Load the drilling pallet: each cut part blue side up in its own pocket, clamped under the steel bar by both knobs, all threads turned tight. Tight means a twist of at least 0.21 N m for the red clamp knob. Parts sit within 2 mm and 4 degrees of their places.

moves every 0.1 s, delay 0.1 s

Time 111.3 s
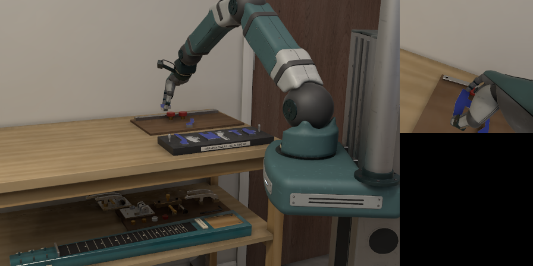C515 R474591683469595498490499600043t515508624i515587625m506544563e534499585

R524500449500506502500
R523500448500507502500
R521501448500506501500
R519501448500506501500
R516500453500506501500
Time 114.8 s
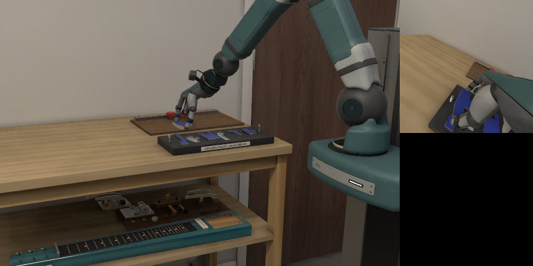C515 R488591622469594485457500590043t515508624i515587625m506544563e569483563

hold
hold
hold
hold
hold
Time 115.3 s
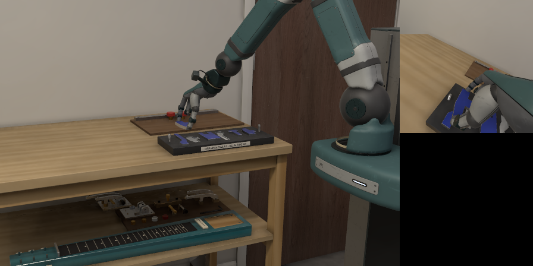C515 R488591621469594485457500590043t515508624i515587625m506544563e569483563

R501500500
R510503499499501499500
R518507498499501498500
R523514497498501497500
R524519496498501497500
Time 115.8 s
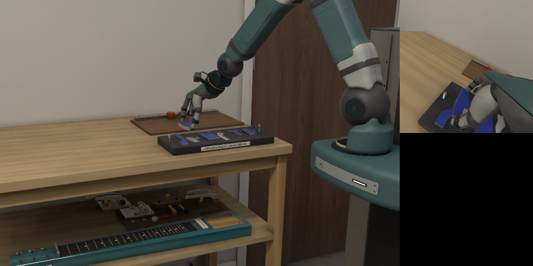C515 R492595626471595487458500591043t515508624i515587625m506544563e568484566

R517520497
R508518499
R503513500500500499500
R502509500
R501505499
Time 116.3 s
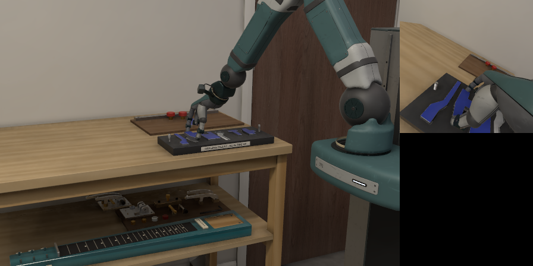C515 R495603630473596488459499591043t515508624i515587625m506544563e565487570

hold
hold
R500499500
hold
hold
hold
hold
R499500500
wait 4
R501500500t501512499i501488500m500501500
Rt500504500i500496500m500501500
Rt500499500i500501500m500499500
R500500500t500497500i500503500m500499500
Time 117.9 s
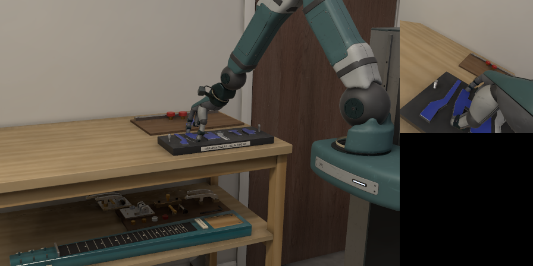C515 R495603630473596488459500591044t515507624i515588625m506545563e565487571

Rt500495500i500505500
Rt500494500m500499505
Rm500500506
Rt500498500m500501507
Rm500500506
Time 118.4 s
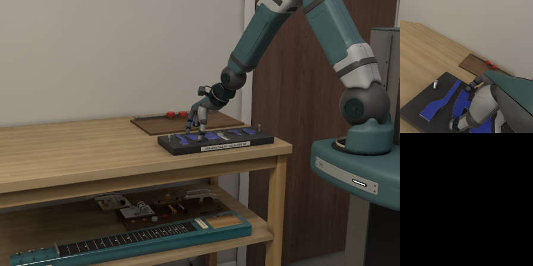C515 R495603630473596488459499591052t515501624i515593625m506543568e565487571

Rm500500505
R500499500
Rm500500502
hold
hold
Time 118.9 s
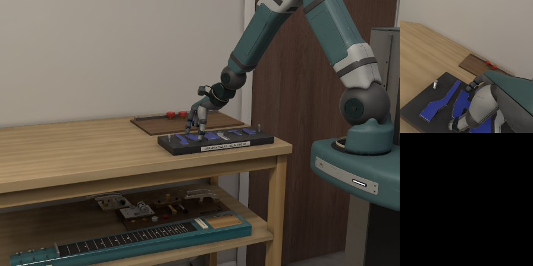C515 R495603630473596488459499591052t515501624i515593625m506544574e565487571

R500492500
R501483501499500500500t500506500i500494500
R506475507498498498500t500512500i500488500
R513473515497494494500i500488500
R520480521495491491500t500511500i500488500
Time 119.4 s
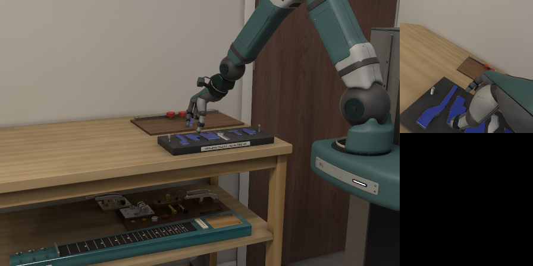C515 R494594633477597489456499590038t515510625i515583625m506543574e568485569

R525488525494489489500t500510500i500488500
R528495525495488489500t500509500i500489500
R529498525496487488500t500509500i500495500
R529499523496487488500t500498500
R529499523497487488500t501503499i501494499m500500499
